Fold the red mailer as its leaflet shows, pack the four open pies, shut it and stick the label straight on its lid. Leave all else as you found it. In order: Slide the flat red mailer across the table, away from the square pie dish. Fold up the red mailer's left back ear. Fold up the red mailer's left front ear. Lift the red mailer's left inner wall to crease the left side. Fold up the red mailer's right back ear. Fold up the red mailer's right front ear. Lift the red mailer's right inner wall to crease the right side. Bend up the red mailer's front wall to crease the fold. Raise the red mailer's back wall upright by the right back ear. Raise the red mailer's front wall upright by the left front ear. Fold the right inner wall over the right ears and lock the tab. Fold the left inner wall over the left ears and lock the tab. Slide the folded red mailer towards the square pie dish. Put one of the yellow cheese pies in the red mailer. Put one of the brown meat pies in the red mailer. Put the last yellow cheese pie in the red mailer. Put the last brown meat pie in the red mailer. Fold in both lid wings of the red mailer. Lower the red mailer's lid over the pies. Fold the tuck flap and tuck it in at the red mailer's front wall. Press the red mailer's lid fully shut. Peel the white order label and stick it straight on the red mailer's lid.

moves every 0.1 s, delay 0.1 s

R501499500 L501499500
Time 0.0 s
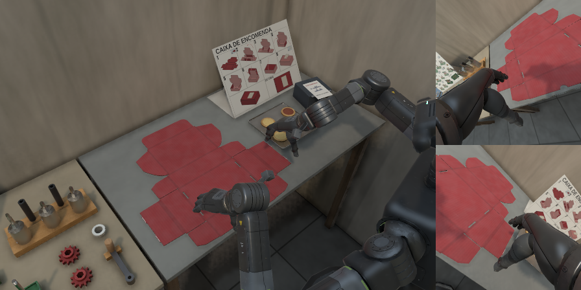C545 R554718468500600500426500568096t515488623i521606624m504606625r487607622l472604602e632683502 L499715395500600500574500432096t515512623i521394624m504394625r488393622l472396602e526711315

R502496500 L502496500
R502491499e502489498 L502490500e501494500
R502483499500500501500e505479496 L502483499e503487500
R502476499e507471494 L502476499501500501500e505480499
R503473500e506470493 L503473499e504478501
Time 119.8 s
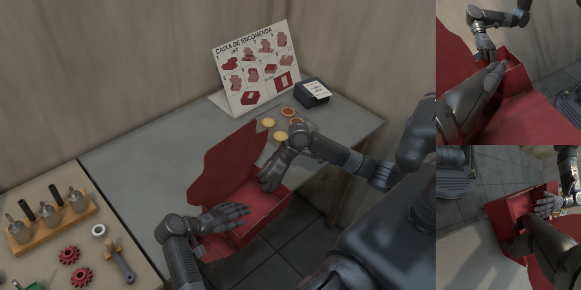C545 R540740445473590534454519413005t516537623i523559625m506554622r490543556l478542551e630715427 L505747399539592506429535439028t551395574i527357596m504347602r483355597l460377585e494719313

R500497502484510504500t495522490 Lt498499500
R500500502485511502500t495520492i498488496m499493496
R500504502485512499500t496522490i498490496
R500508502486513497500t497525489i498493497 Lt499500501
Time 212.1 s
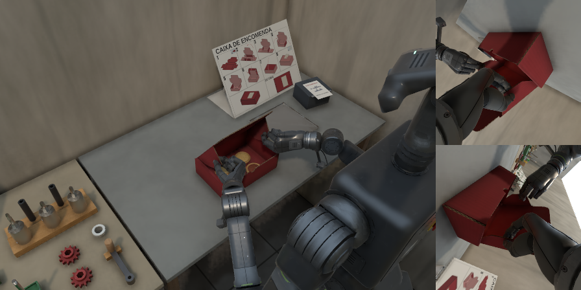C545 R542715477442520579419500441000t515541622i523553623m508552622r490543556l478542551e653730422 L499713445441498581427459445000t519457622i521444624m505450622r490457556l478458551e521728324

Rt502521490i498489494m498490495
Rt498506498i494497499m499498499 Lt494471483m500503498
Rt498500499i495502500m500502500
Rt498500499i498502500m500502500
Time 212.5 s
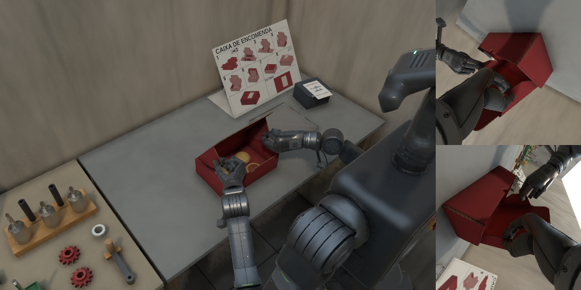C545 R542715477442520579419500441000t516538623i522553623m508552623r490543556l478542551e653730422 L499713445441498581427459446000t519458622i521444624m506450622r490457556l478458551e521728324

Rt498500499i499503500m500503500
Rt499500499i499503500m500503500 Lt493471483i498521489m499503499
Rt499494500i500508501m501508501r500499502l500499501
Rt500492501i501507502m500508502r500496504l501498505
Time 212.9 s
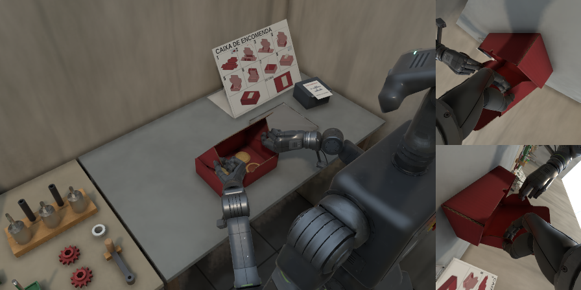C545 R542714477442520579419500441007t515534623i522557623m508556623r490543556l478542551e653730422 L499714445441498581427459446000t519458622i522444624m506450622r490457556l478458551e521728323

Rt500492502i501506502m500507502r500499505l500499504
Rt500495501i501503501m499504501r500499503l501498504 Lt492471483m500502499
R502501498t500495501i501505500m498506501r500501504l501499504 L499503501498502500500
R510505490501499501500t500494500i501507500m498507501l501499504 L497503500498510500500
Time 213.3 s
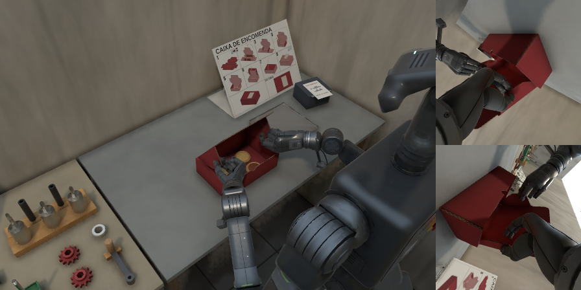C545 R542714477442520579420500441025t515524625i523564625m507564625r490541561l479539556e653730422 L499714445442499581427459446000t518458622i523444624m505450622r490457556l478458551e521728323

R519506484501498501500t501497500i501504500m499504501r500501503 L494502498498514500500
R526502487499497499500t501493499i500507500m500507500r500500502l500500502e535489496 L493502498498510500500
R530495499495496496500t500499500i500504500m500504500e534485512
R533486514491494492500t500499500i500505500m500505500r500499501e532477535
